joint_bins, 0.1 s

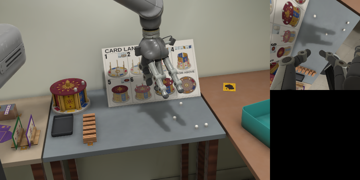R joints 1 84 -54 77 55 67 55, 584 -345 144, -1 0 -100, -81 -58 1, 27, tips 0 -26 176, 30 124 157, 0 24 178, -30 122 159. Torso joints 902. Camera -506 -407 688, 88 11 -46, 9 -99 -6

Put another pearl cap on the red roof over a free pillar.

138 134 128 121 131 128 124 46 128 128 128 128 128 128 128 128 128 128 128 128 128
